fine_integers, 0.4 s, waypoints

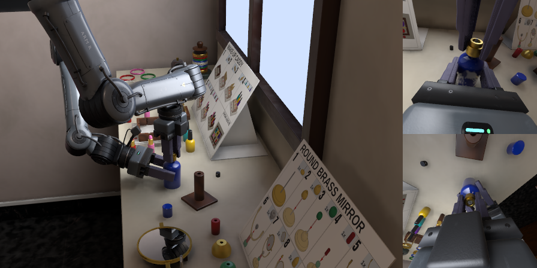R 311 -59 102, 0 0 -100, -66 -75 0, 26. L 310 -58 50, 93 -29 -25, -30 -96 -1, 50. Base. Camera 218 -1304 799, 13 88 -45, 99 -15 -1
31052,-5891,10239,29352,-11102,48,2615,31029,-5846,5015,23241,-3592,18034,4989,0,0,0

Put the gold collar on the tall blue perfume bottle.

31023,-5929,10077,28685,-12914,118,4158,31171,-6046,5073,23265,-3520,17939,3976,2,-5,0
